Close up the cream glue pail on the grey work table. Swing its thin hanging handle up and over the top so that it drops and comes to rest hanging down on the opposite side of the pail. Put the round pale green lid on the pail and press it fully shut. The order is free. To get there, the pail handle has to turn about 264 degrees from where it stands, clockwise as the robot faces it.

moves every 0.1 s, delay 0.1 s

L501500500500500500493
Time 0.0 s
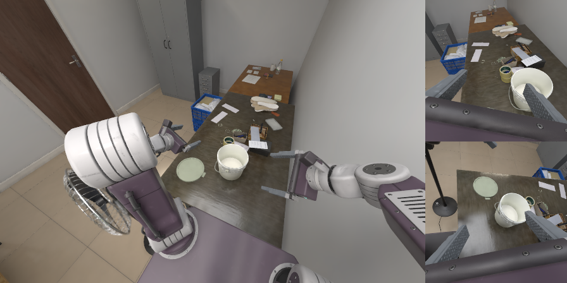C547 R548611316460573555536458583110e547542225 L472620374543550575573530439110e465541284

L501506501498500498500
L502515503494499495477
L504528506490498492500
L506541508486497489484
R501500501 L507549510483497487500
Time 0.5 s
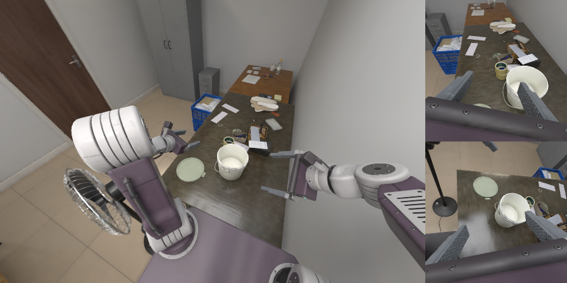C547 R548611316460573555536458583110e547542225 L474629376546553571576516437073e461542291

L507552511482496487483
L508553511483496489500
L508554510484496490483
L508553510485495491500
L508552511487495492483
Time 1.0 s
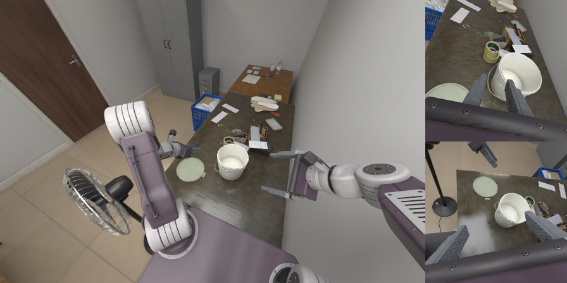C547 R548611316460573555536458583110e547542225 L478660382556563554580477444037e450559321

L509552512488495493500
L509552512489495494497
L510551513490495495500
L510551513491495495500
L511550514493496496500
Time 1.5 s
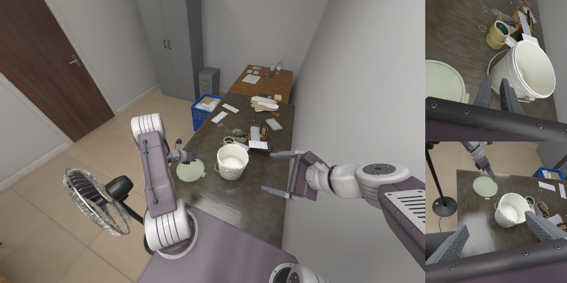C547 R548611316460573555536458583110e547542225 L483685388559566546580459456017e449577336

L512549515494496497500
L514545515496496497500
L514539515498497498500
L512529512499498499500
L509517508
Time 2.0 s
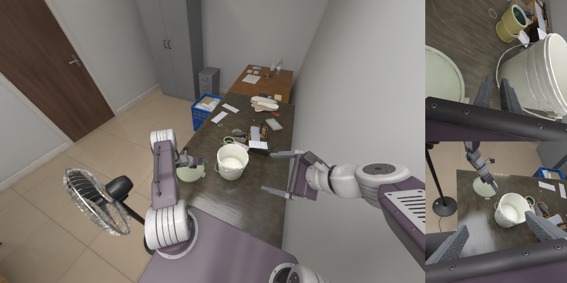C547 R548611316460573555536458583110e547542225 L490710396562566543579450464017e453605346

L506507504
L503501502501499500500
hold
hold
L500499499
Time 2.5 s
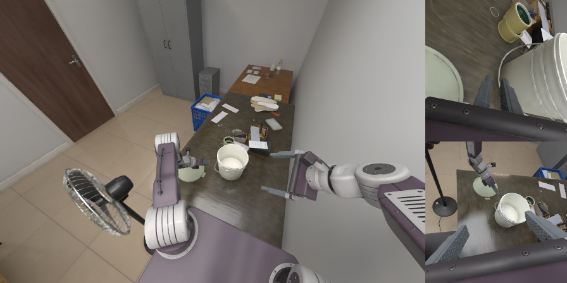C547 R548611316460573555536458583110e547542225 L492713398561566544579450465017e454608346

hold
hold
L500498499
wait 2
L502500499
L509506503
L516513508
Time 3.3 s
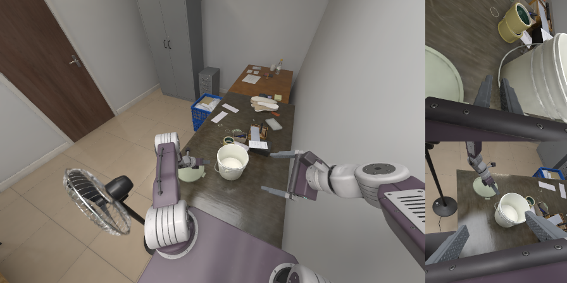C547 R548611316460573555536458583110e547542225 L492712398561566544579450465017e454608346

L521518512
L523520513
L520518512
L516514509
R500499498 L513512508
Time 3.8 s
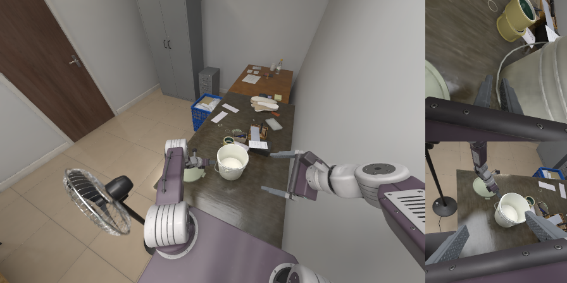C547 R548611316460573555536458583110e547542225 L502722404561566544579450465017e463621347

L512511508
L509509506
L507506504500500500497
L504502502
L503499499
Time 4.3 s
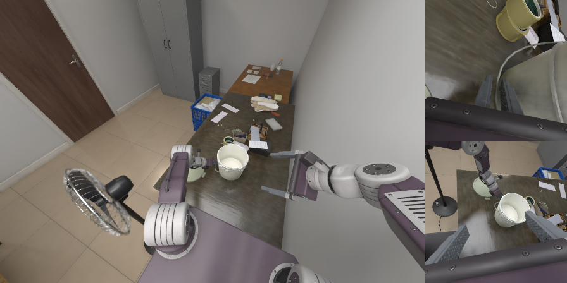C547 R548611316460573555536458583110e547542225 L507727407562566544579450465017e466627346

L502498499500499500497
hold
L500499499500500500497
hold
L500499499501500500497
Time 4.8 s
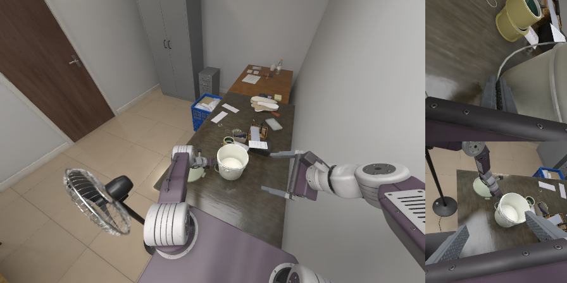C547 R548611316460573555536458583110e547542225 L508727407561566544579450465006e467627346

hold
hold
L495492501
L490484503
L485473505500501499508
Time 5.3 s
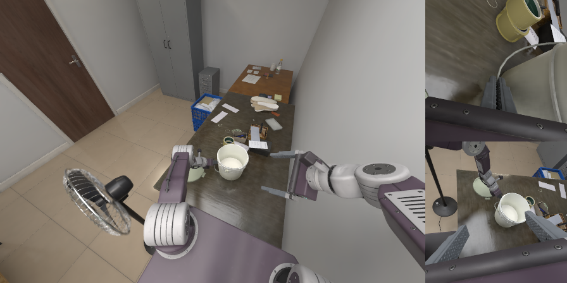C547 R548611316460573555536458583110e547542225 L507725408561566545579450466004e466624347

L484465506500501498500
L486456505
L489450504500500498500
L495447502
L502448500500500498500
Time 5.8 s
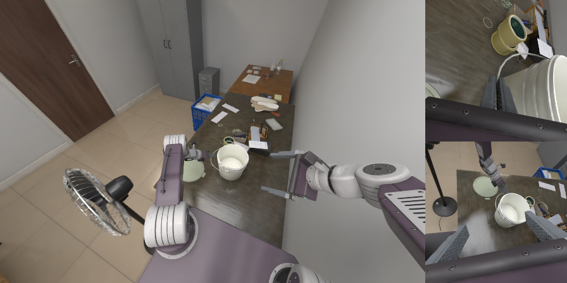C547 R548611316460573555536458583110e547542225 L500705411562564544578448466005e461604347

L509449497
L515450494500500498500
L521452491500500498500
L526455488500500498500
L532460486500500498500
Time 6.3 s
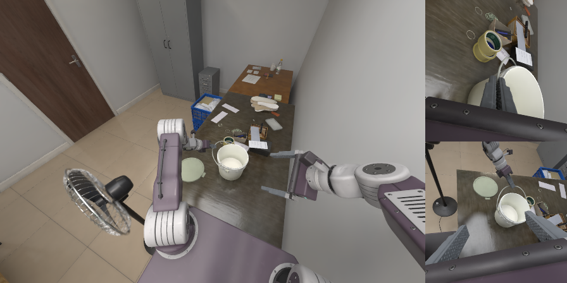C547 R548611316460573555536458583110e547542225 L505681409563563545577446466005e464585343

L537465484500500497500
L542472482
L545478481500500498500
L547486480499500498500
L548492480
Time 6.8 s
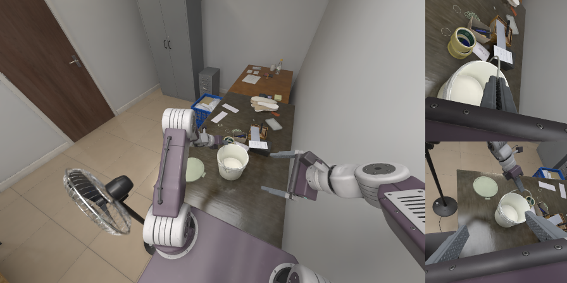C547 R548611316460573555536458583110e547542225 L526664399565561545576444466005e478569333

L548500480498501499500
L548507480497502499500
L546515480496502499500
L543522480496502499500
L538529482496503499500
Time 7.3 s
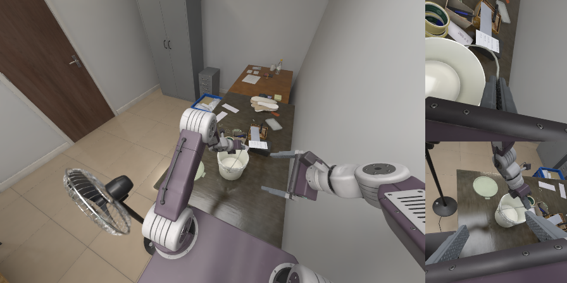C547 R548611316460573555536458583110e547542225 L551667389567562541574441467005e493572330

L534534483496503499500
L527537486496502500500
L520536488496502500500
L512530491497502500500
L507522494498501500519
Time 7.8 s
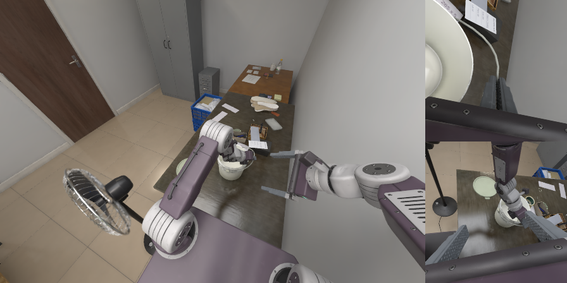C547 R548611316460573555536458583110e546542225 L566683382569564534572439468005e503584332

L502512497
hold
hold
hold
hold
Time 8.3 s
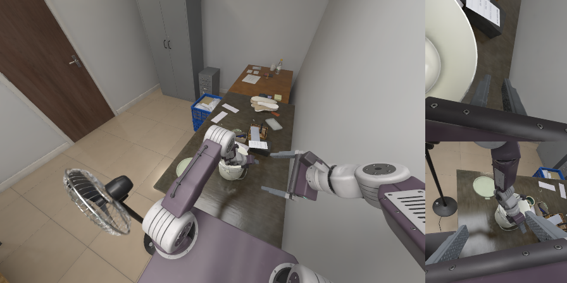C547 R548611316460573555536458583110e547542225 L568689380569564533572438468024e505589334

hold
L495490499502504502503
L489480499505508503507
L478471500508512505500
L468467500510515506505
L459469501511516508500
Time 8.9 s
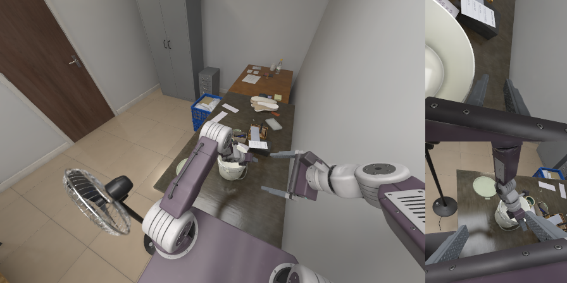C547 R548611316459573555536458583110e547542225 L563683381570565530571444457031e500583333

L452475501511516510505
L448483502510516512500
L445491502509516512506
L444499502508516513500
L444507502508517514505
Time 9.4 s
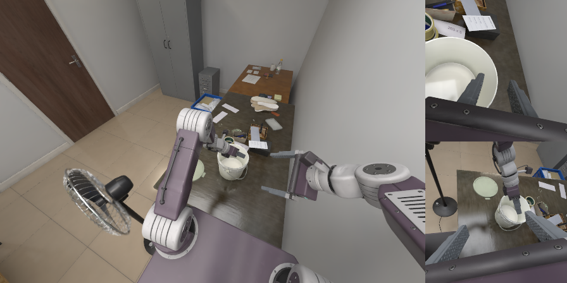C547 R548611316459573555536458583110e547542225 L535671382564573523561470427047e481568332

L445515502507518515500
L446522501506518515505
L450529500505519515500
L454534500504521515503
L460537500503522515500
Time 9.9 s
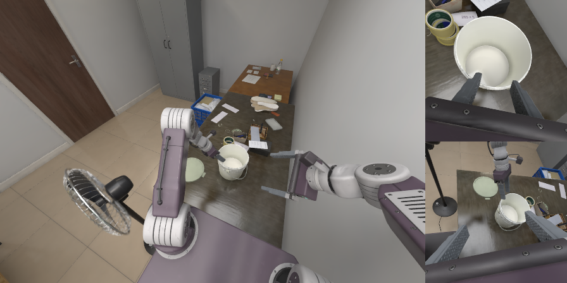C547 R548611316460573555536458583110e547542225 L508682383550586514538493408060e471574337

L465539499502522515500
L471540499502523514500
L475540499502523513500
L479540498503523513500
L482540498503524513500
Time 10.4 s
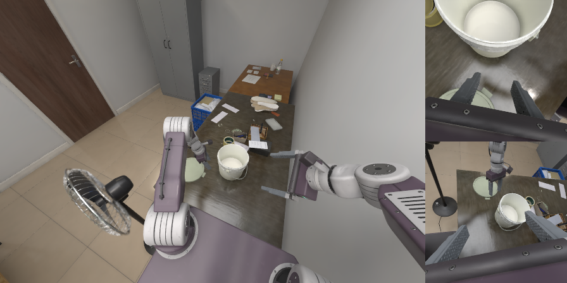C547 R548611316460573555536458583110e547542225 L492702383531595500498501400060e470589344

L486539499502524512500
L488538499502523511500
L491539499501518508500
L493538499501511506500
L496529499
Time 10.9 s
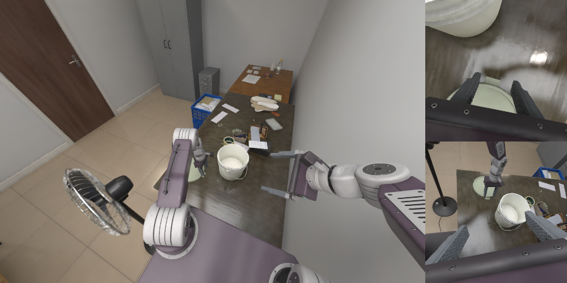C547 R548611316460573555536458583110e547542225 L485723383513599494460500408060e474608348

L498517499
L499507499
hold
hold
L501499499
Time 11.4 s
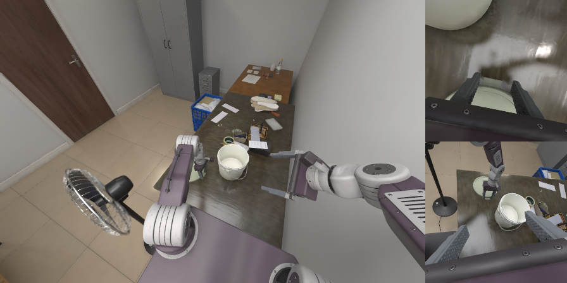C547 R548611316460573555536458583110e547542225 L484730383511599495459500409060e474612348

hold
hold
L500500500
L500502501
L500504502
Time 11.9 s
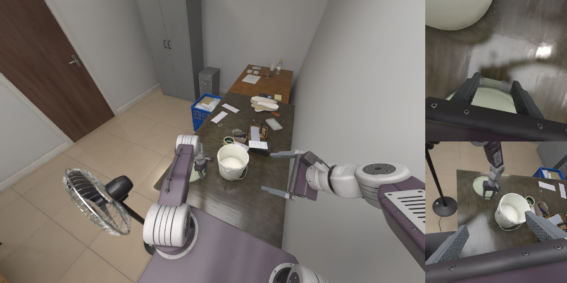C547 R548611316460573555536458583110e547542225 L484730383511599495459500409060e474612348

L500504503500501500500
L500504502
L500504501
L500505500
L500505500
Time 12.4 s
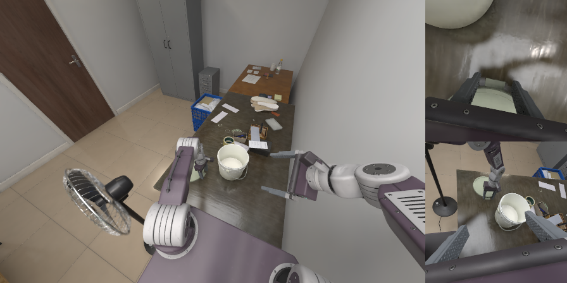C547 R548611316460573555536458583110e547542225 L484733384511599494458500409060e474617348

L500505500
L500505499
L500505499
L500505499
L500499499
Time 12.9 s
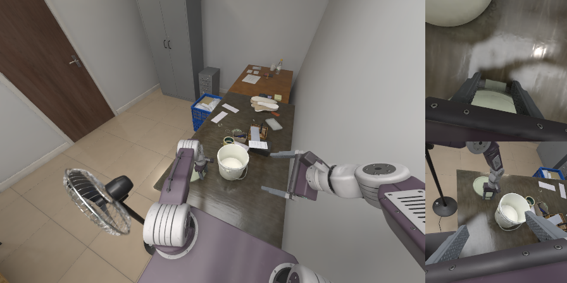C547 R548611316460573555536458583110e547542225 L484736385511599495458500409060e474619348

hold
hold
hold
hold
hold
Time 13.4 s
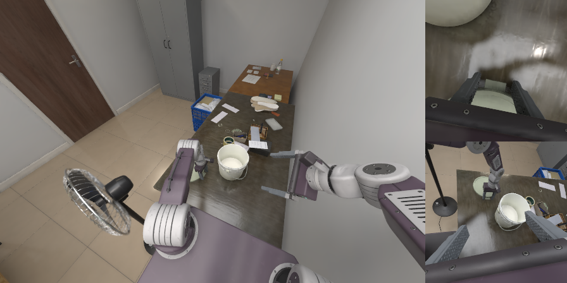C547 R548611316460573555536458583110e547542225 L484735385511599495458500409060e474619347

L500499499500500500460
L500499499500500500460
L500499499500500500460
L500499499500500500461
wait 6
L501489499
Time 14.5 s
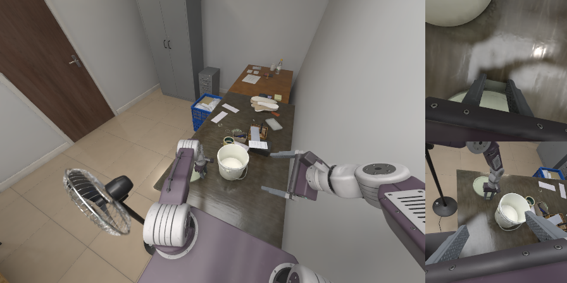C547 R548611316460573555536458583110e547542225 L484735385511599495458500409039e474619347

L501478499
L501465499
L502456498500502500500
L504450496499509500500
L506449495499515500500
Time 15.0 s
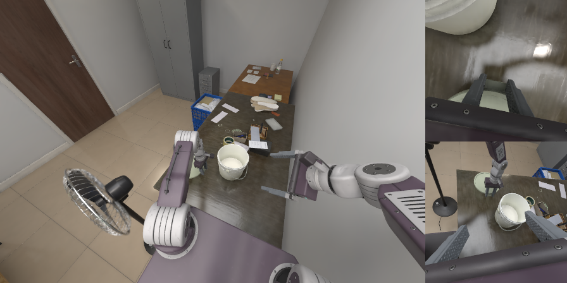C547 R548611316460573555536458583110e547542225 L485720384511599495456501410039e474605347

L507452495499518500500
L509456494499519501500
L511460493500519501500
L513463492500519501500
L515467491500519501500
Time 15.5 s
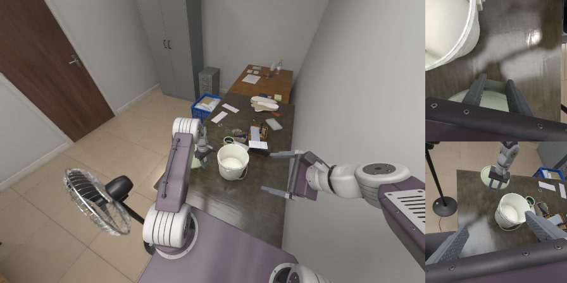C547 R548611316460573555536458583110e547542225 L489697382508599492429500429039e477586342

L517471491500518501500
L519475491501518500500
L520479490501518500500
L522483489501518501500
L523487488500518501500
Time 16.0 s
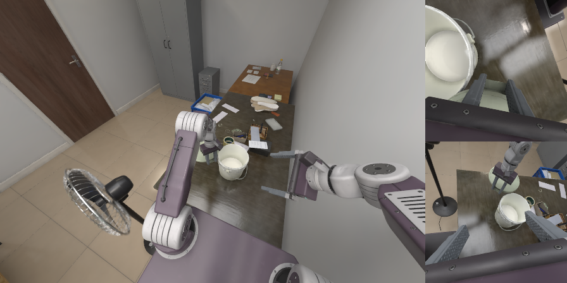C547 R548611316460573555536458583110e547542225 L499683377504600492410500457039e483575336

L524491487501519500500
L526493488501518500500
L526497487501518500500
L526500487501518500500
L526503487502518499500
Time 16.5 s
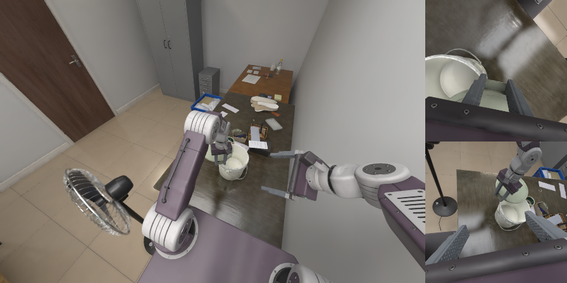C547 R548611316460573555536458583110e547542225 L512680371500600493400499490039e491572331

L527505488501517499500
L527507488501515499500
L525508488501511500500
L519507490501506499500
L512505493
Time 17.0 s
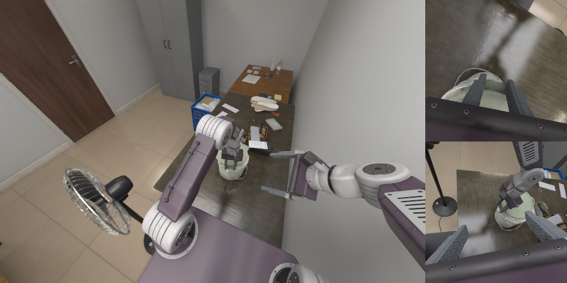C547 R548611316460573555536458583110e547542225 L526684365498600495401499516039e500574328

L505502496
L502500499
hold
hold
L499505499
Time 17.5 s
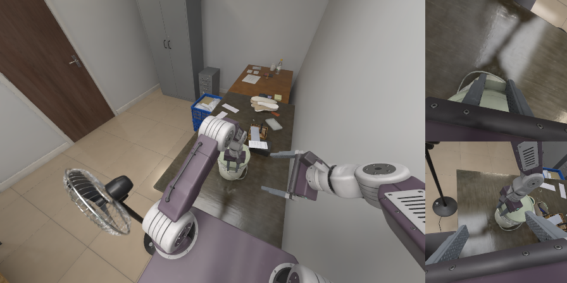C547 R548611316460573555536458583110e547542225 L528685364499600495401500517039e502575327

L499511499
L499512499501500500500
L499509501
L500505503
L500502505
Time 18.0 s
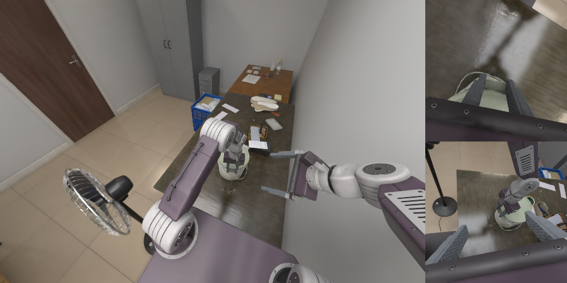C547 R548611316460573555536458583110e547542225 L528690364499600495401500517039e503578329

L501500506500500500500
L501499505
L500499503498500500500
L500499500496500501500
L500499498496500501500
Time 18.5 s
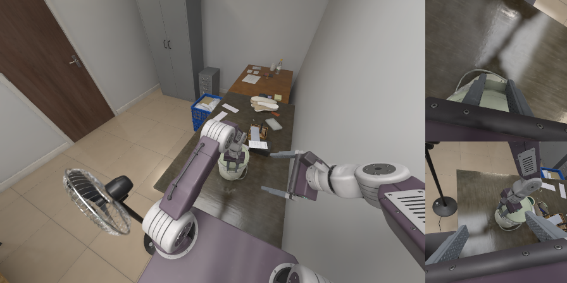C547 R548611316460573555536458583110e547542225 L528690367499600492401500517039e503581331

L499500497497500500500
L499500497498500500500
hold
hold
hold
L499499500500500500513
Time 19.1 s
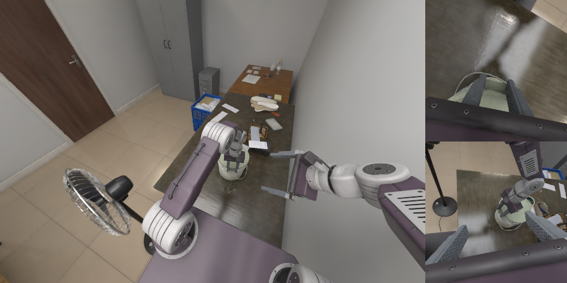C547 R548611316460573555536458583110e547542225 L528691366498599488401500517039e503583332

hold
hold
hold
L500493499501500499500
L500482500503501498500
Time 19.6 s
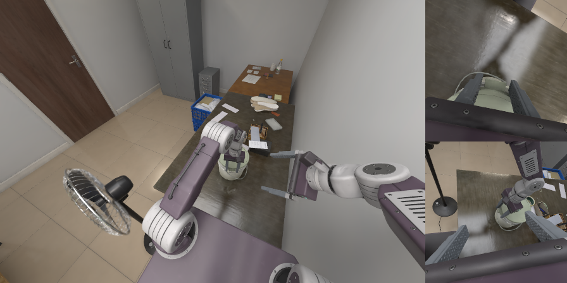C547 R548611316460573555536458583110e547542225 L528690366498599489401500517052e503582331

L501477506508502496485
L503480514515504493500
L504487521521506490470
L505492527523508490500
L504495530524508491486
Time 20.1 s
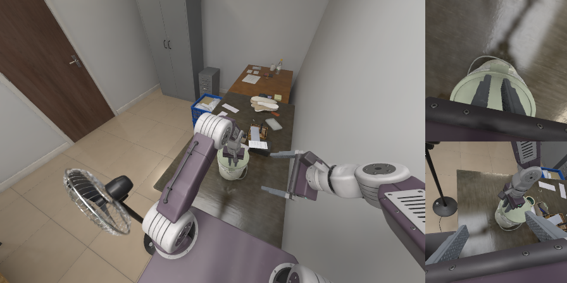C547 R548611316460573555536458583110e547542225 L530681375512598516404507527022e499570326

L504498532525507492500
L507500530524507492494
L507503529524508493500
L503505528524507494500
L500507526523505496500
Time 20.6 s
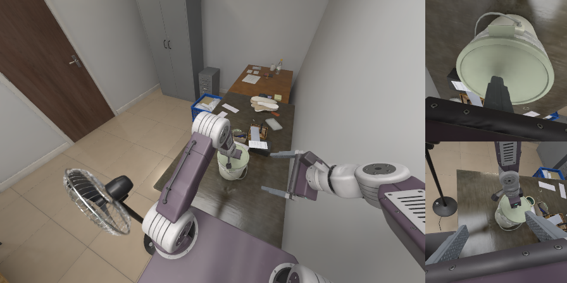C547 R548611316460573555536458583110e547542225 L533682389528582549409506541000e498570327

L503507519518505496500
L502506511513503497500
L501504505507502498500
L500502501503501500500
L500500500501500500500
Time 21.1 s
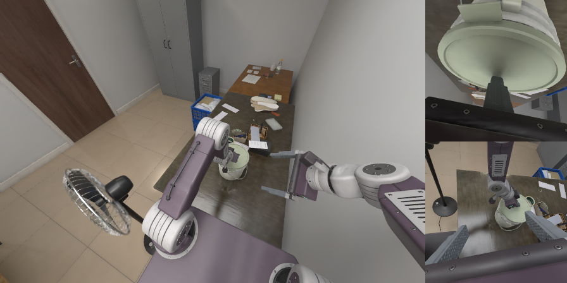C547 R548611316460573555536458583110e547542225 L534685397536567565412500548000e499579332

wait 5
L499500500
hold
hold
hold
L500500499
L500503499
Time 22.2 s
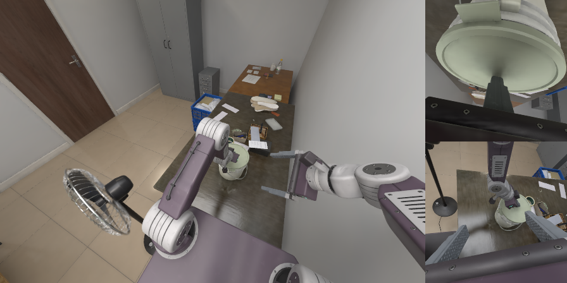C547 R548611316460573555536458583110e547542225 L534685397536567565412500548000e499580332

L500506499
L499508498
L499510498
L499512499
L499513499
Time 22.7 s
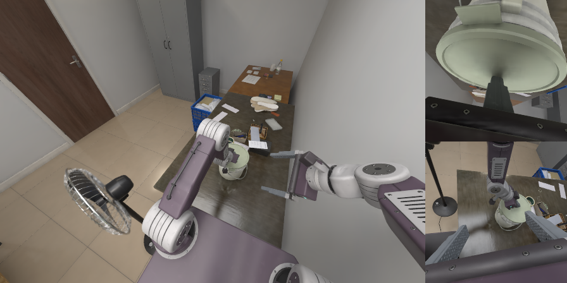C547 R548611316460573555536457583110e547542226 L535686398536565567412500548000e500582334

L498514499
L498514499
L498515499
hold
hold
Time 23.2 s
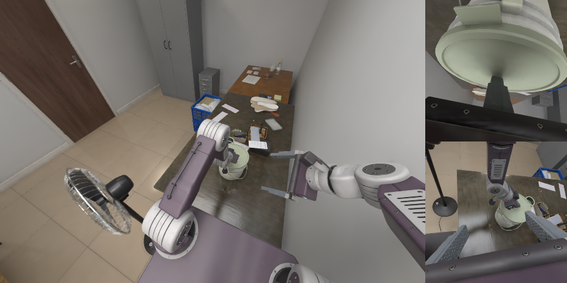C547 R548611316460573555536457583110e547542226 L535686399537564567412500548000e500583335

hold
L496502497
L492489493496500502528
L483475491
L471468485499500500540
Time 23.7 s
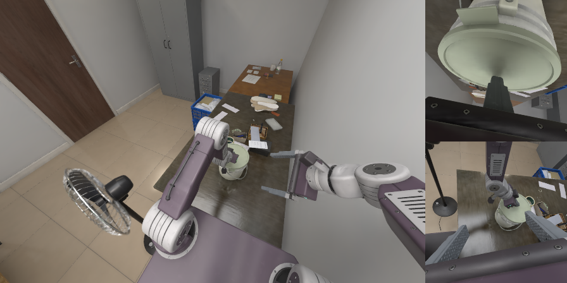C547 R548611316460573555536458583110e547542224 L532683395536567566412500548000e499579332

L461470479500500500540
L456476478500500500540
L456480480500500500540
L459483482500500500538
L468486485
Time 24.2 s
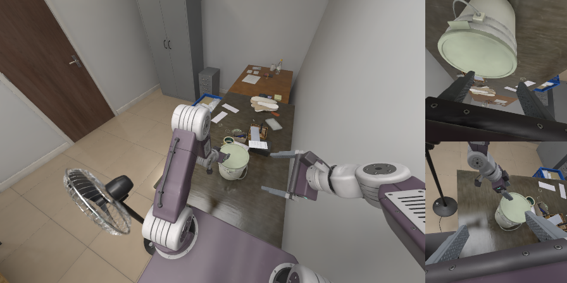C547 R548610316460573555536458583110e547542225 L510669385536567565412500548110e482562326

L478490489
L488494494
hold
hold
hold
